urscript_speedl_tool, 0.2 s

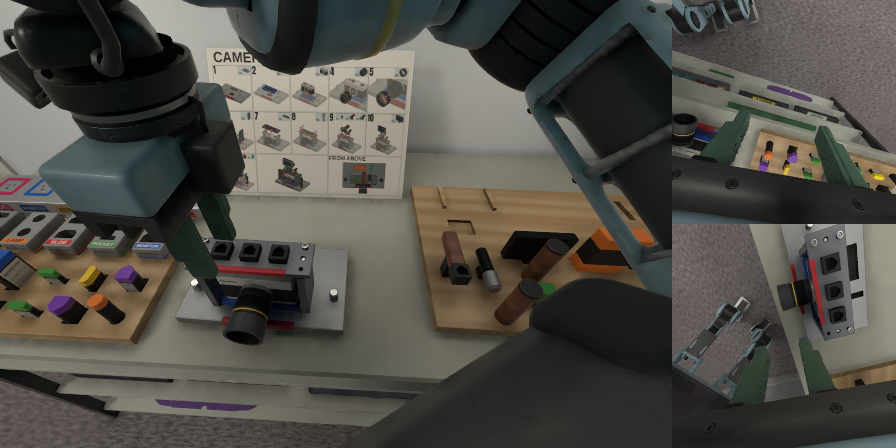R -110 198 160, 0 100 0, 12 0 99, 32. L -350 196 11, 0 100 0, -100 0 -3, 70. Base. Head -27 47. Camera 466, 0 73 69, 100 0 0

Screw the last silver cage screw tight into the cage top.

speedl(in_tool([-0.044, 0.018, -0.065, 0.00, 0.00, -0.13]), a=5) # right
rq_move(180) # right
speedl(in_tool([0.000, 0.000, 0.000, 0.00, 0.00, 0.00]), a=5) # left
rq_move(93) # left
set_base([0.000, 0.000, 0.00])
set_head([0.00, 0.00])
